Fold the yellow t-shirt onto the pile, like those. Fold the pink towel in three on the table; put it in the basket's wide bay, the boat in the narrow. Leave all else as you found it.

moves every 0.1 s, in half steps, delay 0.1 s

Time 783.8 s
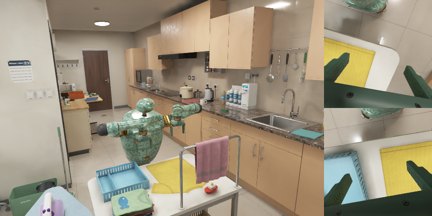C513 R459671623501600500586499550110e392617594 L528660674500600501586500551110e577615725

hold
L499500502 E491490
E470465
R499498502 E442433
E420407
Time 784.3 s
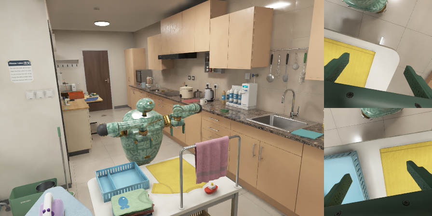C513 R459671623501600500586499550110e392617594 L528661674500600501586500551110e577615725

E413399
L500498500 E425412
E452443
hold
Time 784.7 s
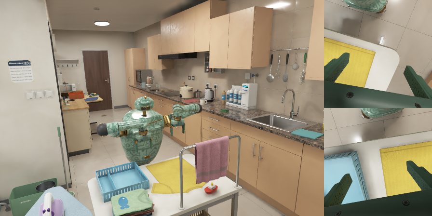C513 R459671623501600500586499550110e392617594 L528660674500600501586500551110e577615725

hold
hold
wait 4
R500500500
hold
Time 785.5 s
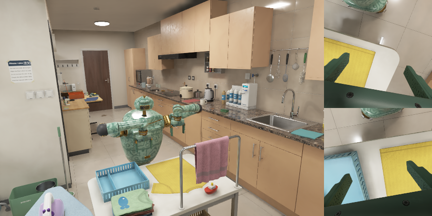C513 R459671623501600500586499550110e392617594 L528660674500600501586500551110e577615725

Re500496502 Le500496500
R500500502e500492502 L500502500e500494502
Re499490504 Le500492502
Re497490504 Le500492502
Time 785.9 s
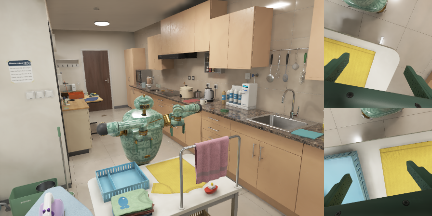C513 R459671623501600500586499550110e392616595 L528661674500600501586499551110e577614725

R500500500e497486504 Le500488502
Re497488504 Le500488502
Re497484506 Le500486502
Re497484506 Le499486504
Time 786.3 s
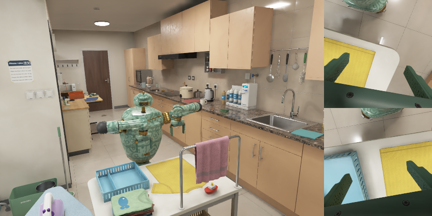C513 R459671623501600500586499550110e392614596 L528661674500600501586499550110e577612726

Re497482506 Le499484504
Re499482506 Le499484504
Re499478508 Le497482504
Re499478508 L500500500e497482504
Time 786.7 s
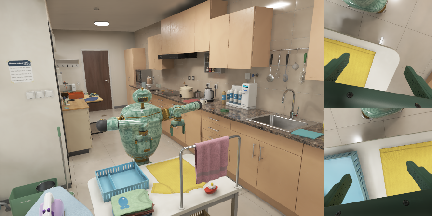C513 R459671623501600500586499550110e391610597 L528661674500600501586499550110e577608726

Re499478508 Le497482504
Re499478508 Le497482504
Re499478508 Le497480504
Re499480508 Le497482504
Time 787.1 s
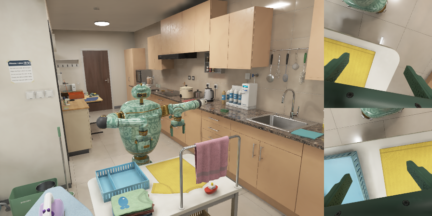C513 R459671623501600500586499550110e391605599 L528661674500600501586499550110e576604727

Re500478508 Le495482503
R500500502e500476508 Le495480503
Re500478508 Le495480503
R498498502e500480508 L500498500e495480503
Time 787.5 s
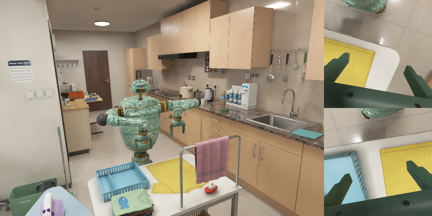C513 R459671623501600500586499550110e392600601 L527661674500600501586499550110e575600727

Re500480508 Le495480503
Re500480508 Le495482503
Re502480509 Le495480503
Re502478509 L500498500e493480503
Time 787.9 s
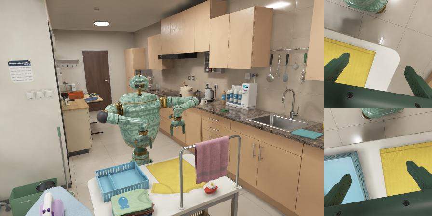C513 R459671623501600500586499550110e392596602 L528661674500600501586499550110e574596728

R500498502e502480509 Le493480503
Re502480509 Le493478503
R500498500e502480509 Le494480501
Re503482507 L500498500e496482501
